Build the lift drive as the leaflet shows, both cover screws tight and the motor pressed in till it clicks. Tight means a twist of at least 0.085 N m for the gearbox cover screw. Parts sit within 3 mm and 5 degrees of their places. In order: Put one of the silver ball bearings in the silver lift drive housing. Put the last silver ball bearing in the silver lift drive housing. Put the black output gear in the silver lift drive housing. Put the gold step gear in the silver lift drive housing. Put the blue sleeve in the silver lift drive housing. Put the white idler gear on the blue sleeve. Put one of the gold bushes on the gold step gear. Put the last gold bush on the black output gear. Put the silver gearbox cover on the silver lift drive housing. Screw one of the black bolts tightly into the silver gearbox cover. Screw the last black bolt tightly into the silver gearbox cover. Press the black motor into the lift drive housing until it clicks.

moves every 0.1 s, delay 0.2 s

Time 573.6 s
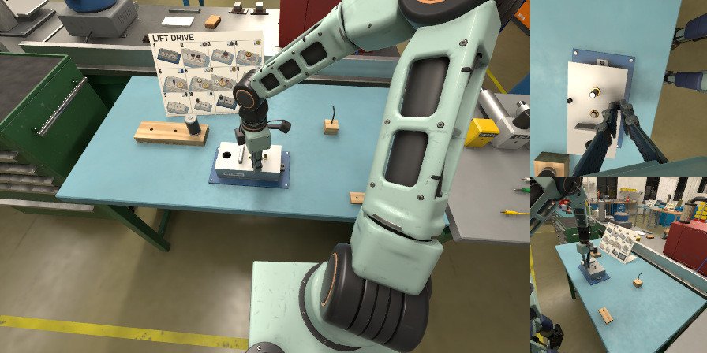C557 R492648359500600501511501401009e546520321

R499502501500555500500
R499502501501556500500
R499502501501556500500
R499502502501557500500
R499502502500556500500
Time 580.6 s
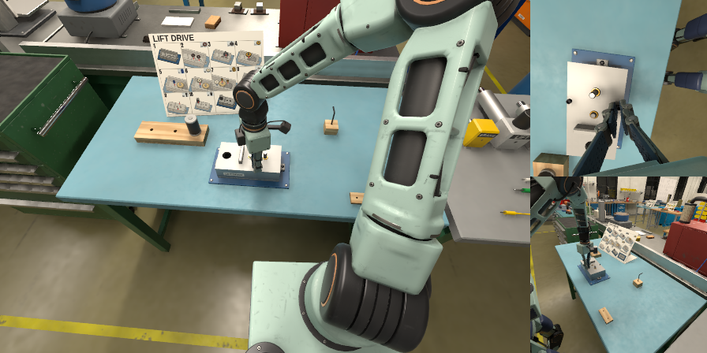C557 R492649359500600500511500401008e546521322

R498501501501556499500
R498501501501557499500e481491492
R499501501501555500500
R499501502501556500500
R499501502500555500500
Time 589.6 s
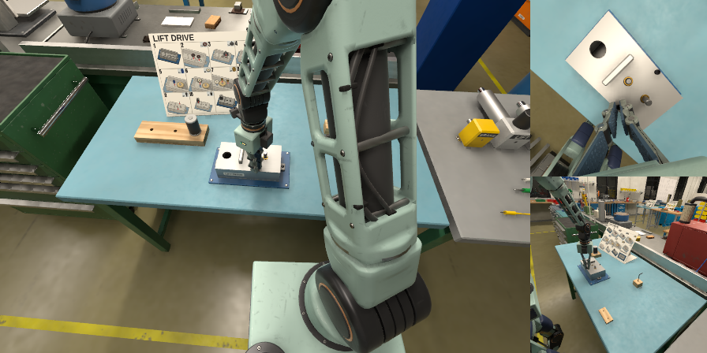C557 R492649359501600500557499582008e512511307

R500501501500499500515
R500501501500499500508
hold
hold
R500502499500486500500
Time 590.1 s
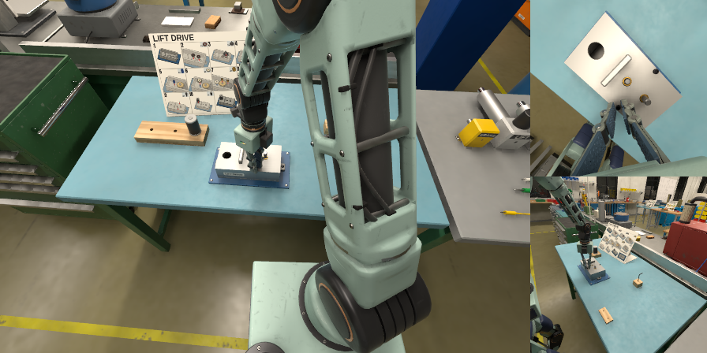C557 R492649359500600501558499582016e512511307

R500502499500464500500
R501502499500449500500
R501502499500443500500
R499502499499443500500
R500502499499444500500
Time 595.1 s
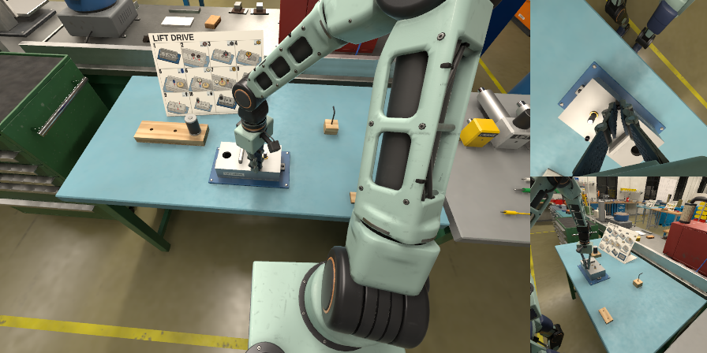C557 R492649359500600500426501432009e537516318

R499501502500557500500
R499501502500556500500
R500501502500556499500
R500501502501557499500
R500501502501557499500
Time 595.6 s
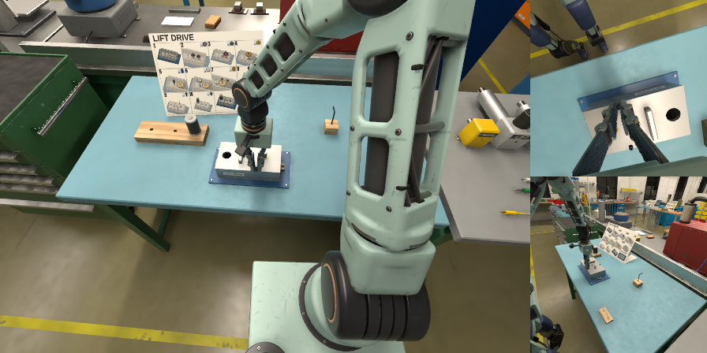C557 R492649359500600500405500530009e528513314

R500501502500555499500
R500501502500555500500
R500501501501556500500e486498495
R501501501500556499500
R501501501500557499500
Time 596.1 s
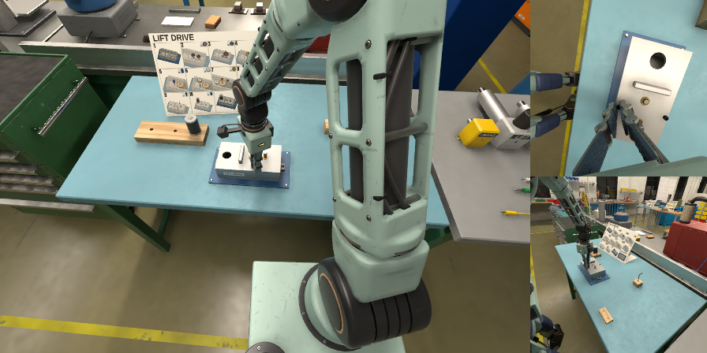C557 R492649359500600501478499598008e519511310

R501501501500557499500
R501501501500544499500
R501501501500521499500
hold
hold
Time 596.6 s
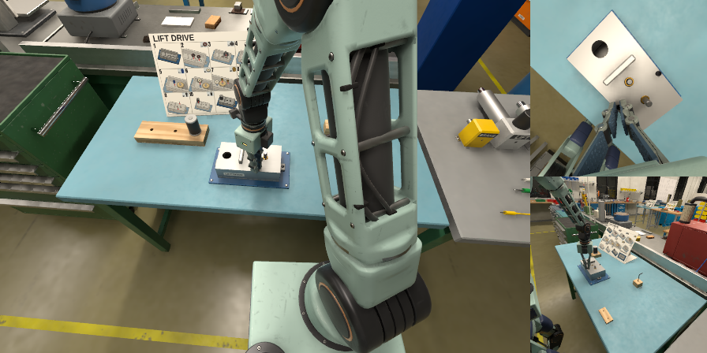C557 R492649359500600501556499583008e512511307

R501501500500500500514
R501501500500500500508
hold
R500502500
R500502499500495499500
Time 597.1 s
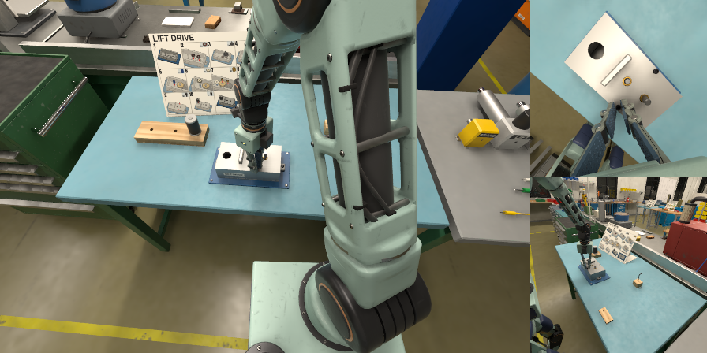C557 R492649359500600501557499582016e512511307

R500502499500476500500
R500502499499455500500
R501502499499445500500
R500502499500443500500e518503508
R499502499500443500500
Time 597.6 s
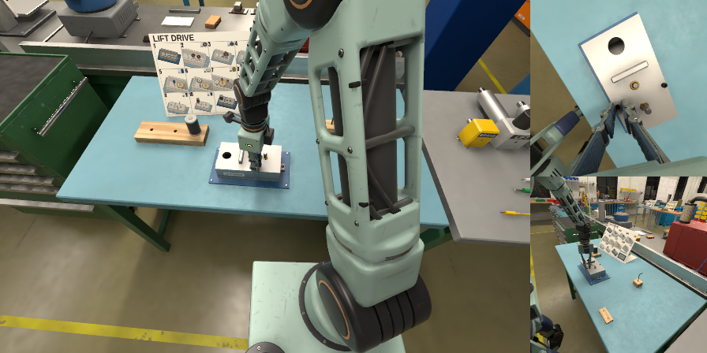C557 R492649359500600501507499600017e515511309

R499502499499444500500
R500502500499444500500
R500502499499444500500
R499502499500444500500
R499502499500443500500e519505509
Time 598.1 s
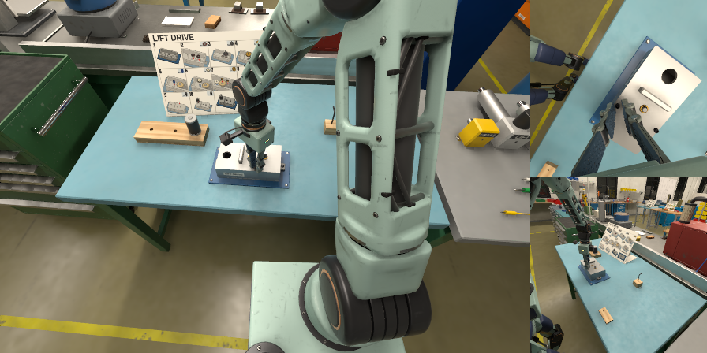C557 R492649359501600501417500555017e524512313

R501502499499444500500
R501502499499444500500
R500501499499444500500
R500501500500444500500
R500501501500444500500e521510510
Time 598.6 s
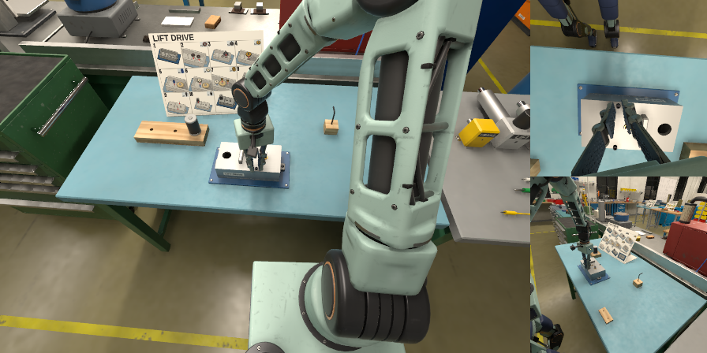C557 R492649359501600501411501455017e534515317

R501501500500444500500
R501501500500443500500
R501501500500444500500
R499501500499444500500
R499501500500444500500
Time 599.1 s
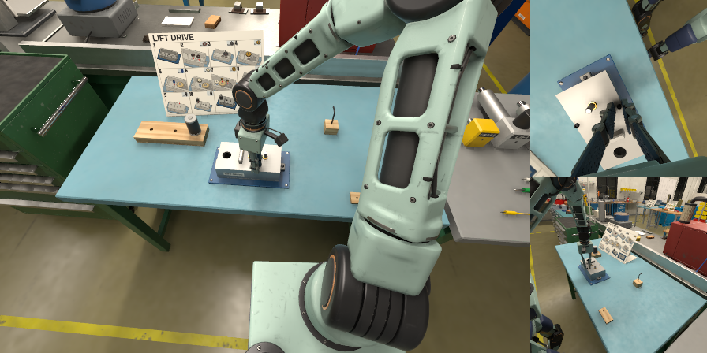C557 R492649359500600501494501400017e545520321

R499501500500444500500e520515510
R500501499500444500500
R500501501500445500500
R500501500500444500500
R500501500500444500500e517518508
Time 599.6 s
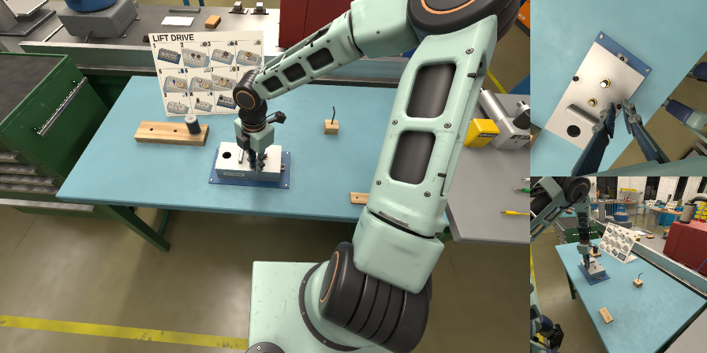C557 R492649359501600501583500445017e555528326

R500500500500447500500
R500500500500468500483
R500501500500489500500
hold
hold
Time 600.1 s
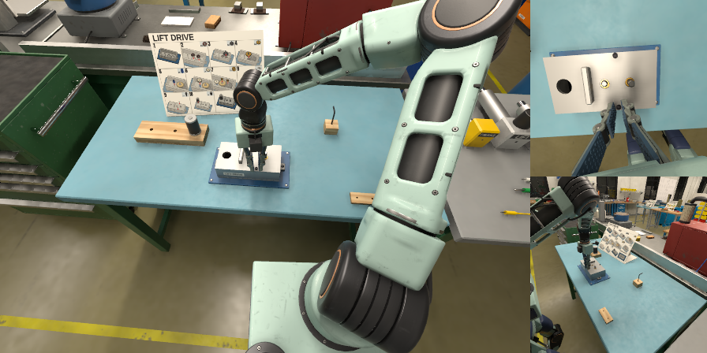C557 R492649359501600501599499513009e561534329

R500500500500504500500
R500500500500523500500
R500500500500544500500e489488495
R500500500500554500500
R500501500500555500500
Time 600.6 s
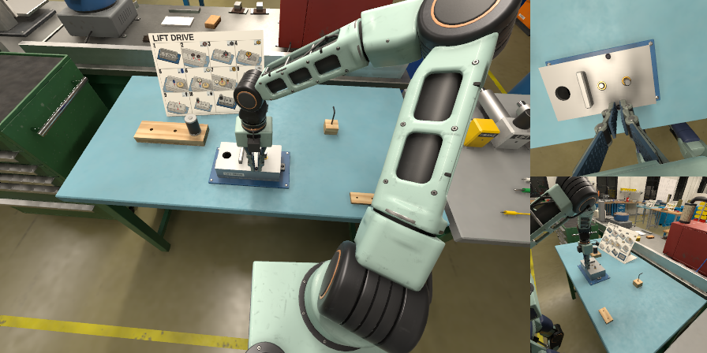C557 R492649359500600501598500479009e558531328

R499501500500556499500
R499501500500556499500e482486493
R499501500500557500500
R499501500500557500500
R498501501500556500500
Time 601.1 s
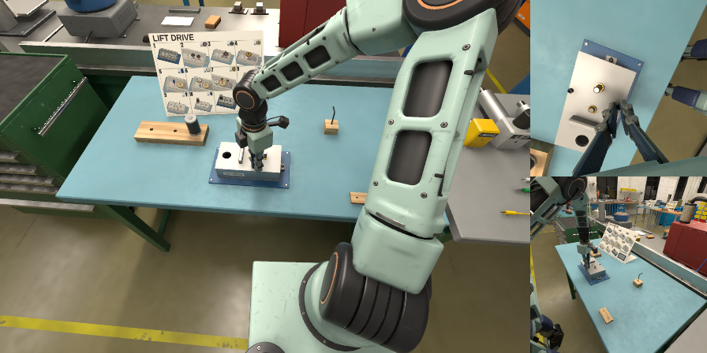C557 R492649359500600501531501405009e549523323

R498501501500555500500
R499501501500556500500e482490493
R499501501501556499500
R499501501501556499500
R499501501500556500500
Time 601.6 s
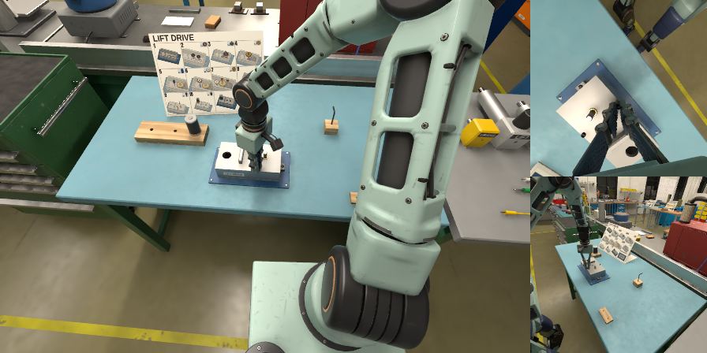C557 R492649359501600500433501425008e538517319

R500501501500556500500e485495493
R500501501501555500500
R500501501501555499500
R500501501500556499500
R500501501500555499500
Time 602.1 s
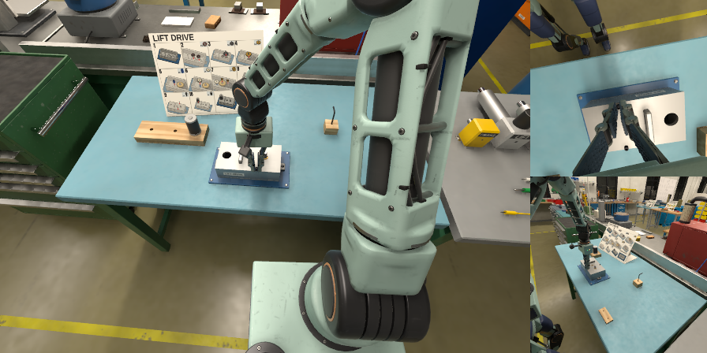C557 R492649359500600501402500521008e529513314

R500501501501556500500
R500502501501556500500e485498494
R500502501500556499500
R500502501500556499500
R500502501500557499500
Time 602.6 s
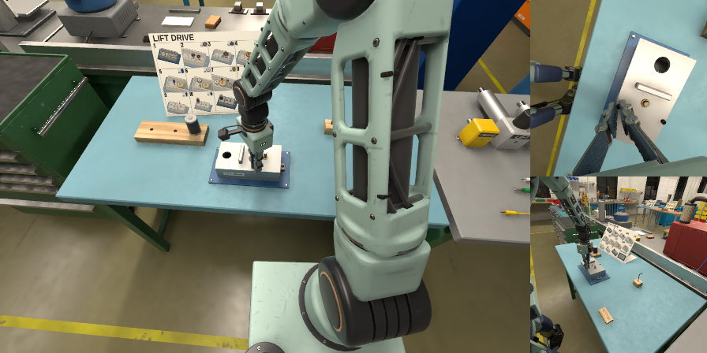C557 R492649359500600500468500595009e520511311

R499502501501557500500
R500502501501552500500e487500495
R500502501501533500500
hold
hold
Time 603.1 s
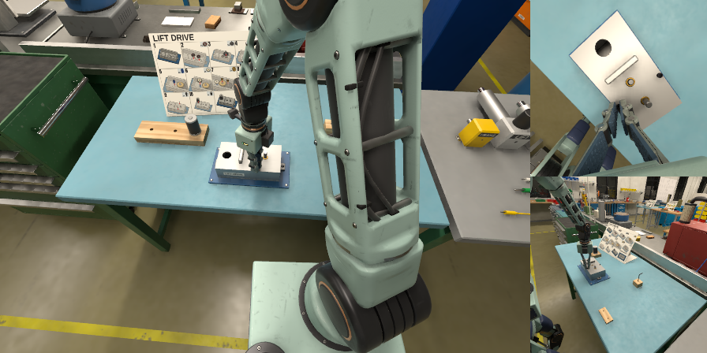C557 R492648359500600501555499583008e513511307

hold
R500503501500500500515
R500503501500500500510
hold
hold
R500502499
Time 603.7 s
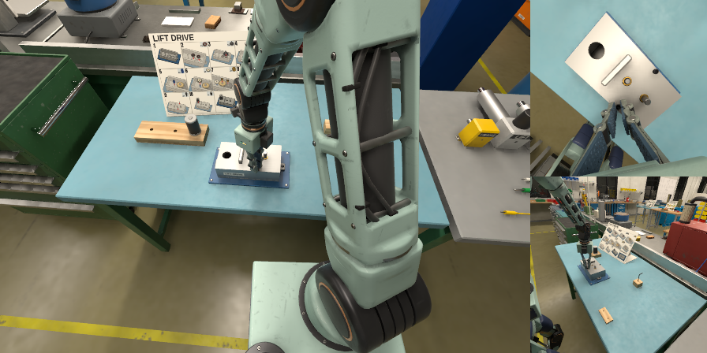C557 R492649359500600501557499582018e512511307

hold
hold
R500497499
R500490499
R500478499499498499500
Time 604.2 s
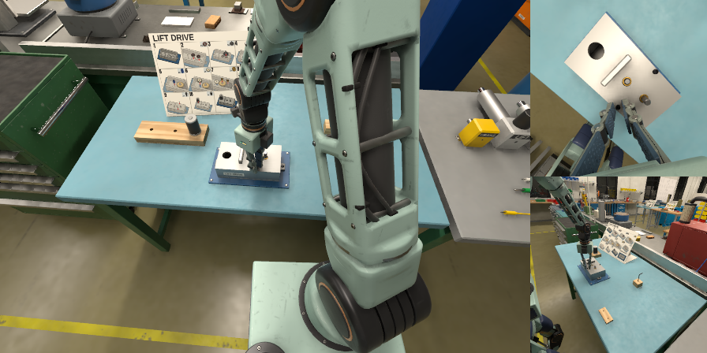C557 R492648359500600501557499582018e513510307

R499471500500496500503
R495474503501486500500
R491481507502474500507
R486490511502462500500
R484496513503454500504
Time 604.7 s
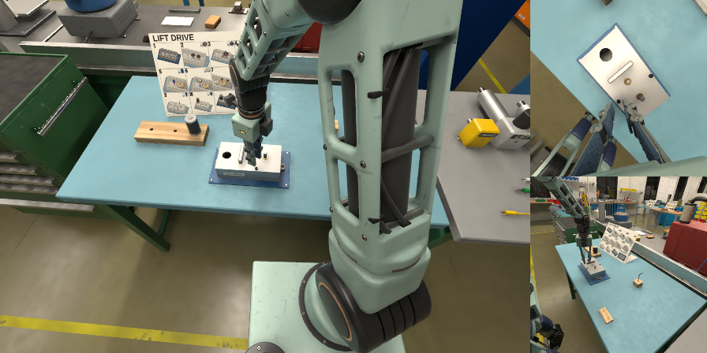C557 R490636361500600503539497592026e516506300

R482499515505449500500
R482499515505449499505
R481498515505449498500
R481499514506448498505e508506512
R482499514506449497500e508506512
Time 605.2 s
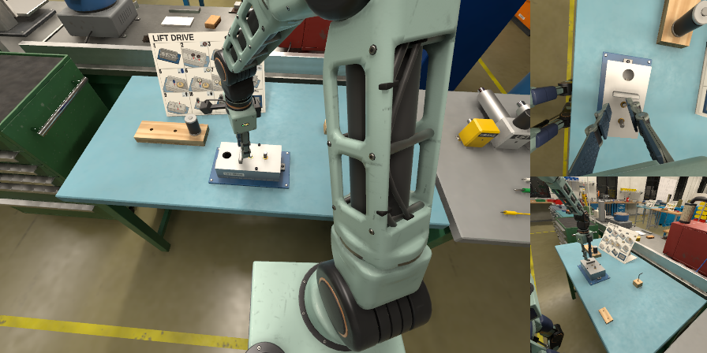C557 R480634368497600509450491586035e517508305

R482498515507449496505e506506512
R481499514507449495500
R482499514507450495505
R482499514507450494500
R482498515508449493504
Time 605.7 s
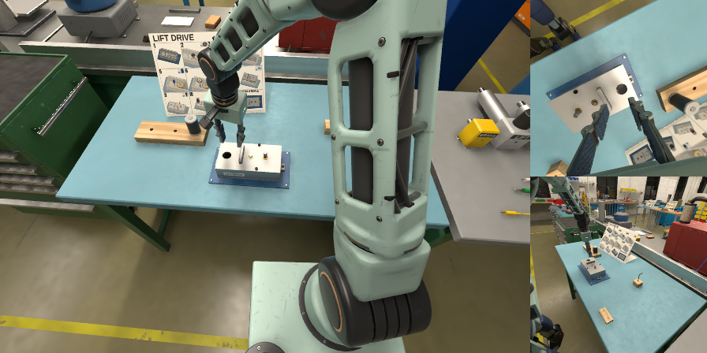C557 R471634376494598517401493507049e521512312

R482498515508449492500
R482499514509450492505
R482499514509451491500
R481499514509450490504e505513515
R481498515510450490500e505514515
